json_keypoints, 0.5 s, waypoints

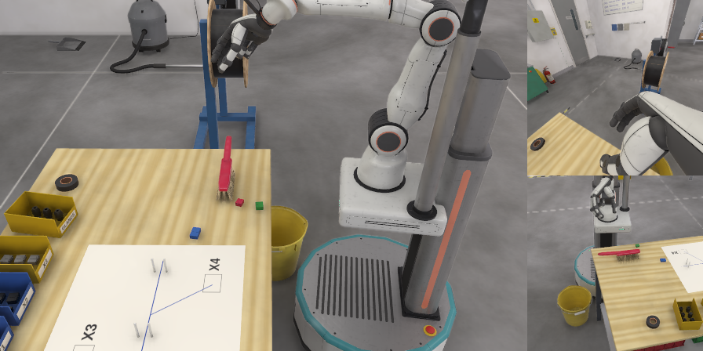R 591 -38 1176, 52 33 -79, 38 -92 -13, 60, tips 21 26 177, 33 107 178, 9 107 178, -14 57 94, -30 56 85. Camera 254 1300 1774, 12 -79 -60, -99 -15 0
{"arm": {"points": [528.3, -76.9, 1270.5, 575.5, -1.0, 1181.1, 605.6, -74.2, 1170.5], "thumb": [20.9, 26.0, 176.7], "index": [33.5, 107.1, 177.9], "middle": [8.9, 107.3, 178.1], "ring": [-14.0, 56.8, 93.9], "little": [-30.0, 55.8, 84.8]}}

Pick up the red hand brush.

{"arm": {"points": [564.6, -87.5, 1270.1, 560.0, -11.2, 1169.3, 624.3, -58.8, 1162.3], "thumb": [20.5, 25.7, 176.7], "index": [33.5, 107.2, 177.9], "middle": [8.9, 108.1, 177.7], "ring": [-14.0, 56.8, 94.6], "little": [-29.6, 55.9, 85.0]}}
